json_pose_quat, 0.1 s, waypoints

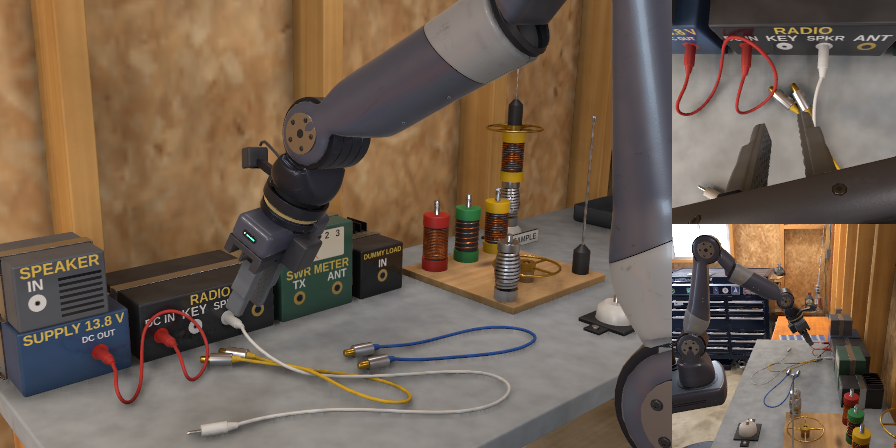R 536 -55 954, 48 -1 -88, -3 -100 -1, 27. Camera 42 581 1256, 49 -83 -26, -86 -51 0
{"arm": {"position": [0.536, -0.055, 0.954], "rotation": [0.001, 0.969, -0.017, 0.247], "gripper": 0.027}}

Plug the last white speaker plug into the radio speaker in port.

{"arm": {"position": [0.514, -0.015, 0.947], "rotation": [-0.032, 0.962, 0.114, 0.244]}}
